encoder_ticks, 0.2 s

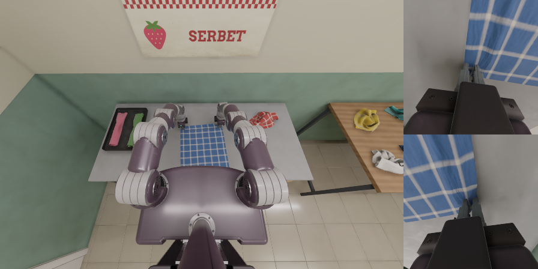R joints -6 91 20 23 0 45 -88, 573 -138 814, 1 0 -100, 100 7 1, 11. L joints -5 83 29 29 0 39 -81, 554 149 814, 1 0 -100, -100 -7 -1, 13. Torso joints 873. Base. Head 0 62. Camera 7 0 1730, 47 0 -88, 0 -100 0
1983,3085,2276,2313,2046,2558,1047,11,1994,2991,2376,2374,2043,2490,1128,13,873,0,0,2048,2049,2754

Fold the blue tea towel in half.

1983,3097,2266,2307,2047,2563,1041,8,1994,2999,2370,2370,2043,2493,1128,8,873,0,0,2048,2049,2754
